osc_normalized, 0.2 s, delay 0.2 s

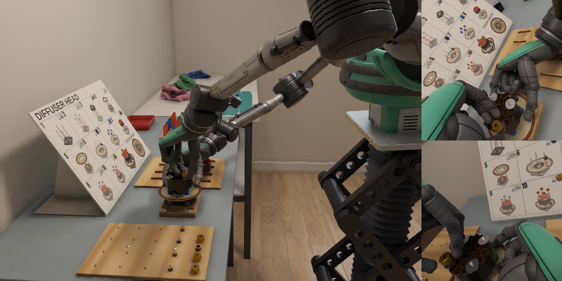R 527 96 878, 1 86 -51, 100 -1 1, 44, tips 18 7 125, 16 88 126, 6 44 72, -10 41 64, -21 39 58. L 509 141 932, -1 1 -100, -78 62 1, 21, tips 15 -29 124, 24 -65 125, 6 -65 125, -10 -40 64, -22 -40 57. Base. Camera 372 929 1296, 9 -94 -34, -100 -8 -2

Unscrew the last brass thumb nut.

[0.000, 0.000, 0.000, 0.000, 0.000, 0.000, 0.09, 0.000, 0.000, 0.000, 0.000, 0.000, 0.000, 0.000, 0.000, 0.000, 0.000, 0.000, 0.000, 0.000, 0.000, 0.000, 0.001, -0.003, 0.002, 0.004, -0.001, -0.379, 0.56, 0.000, 0.000, 0.000, 0.000, 0.000, 0.000, 0.000, 0.000, 0.000, 0.000, 0.000, 0.000, 0.000, 0.000, 0.000, 0.000, 0.000, 0.000]
